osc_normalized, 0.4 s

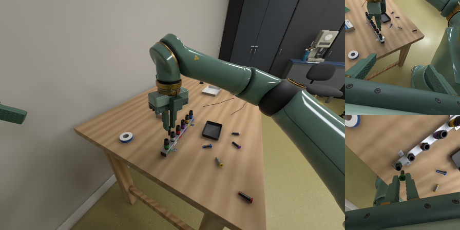R 562 -122 931, 0 0 -100, 28 -96 0, 14. L 406 143 1082, 5 -77 -64, -100 -1 -6, 110. Camera 251 -28 1184, 79 -27 -55, -32 -95 0

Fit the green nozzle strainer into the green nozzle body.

[-0.009, 0.014, -0.045, -0.007, 0.000, 0.001, 0.78, 0.000, 0.000, 0.000, 0.000, 0.000, 0.000, -1.00]
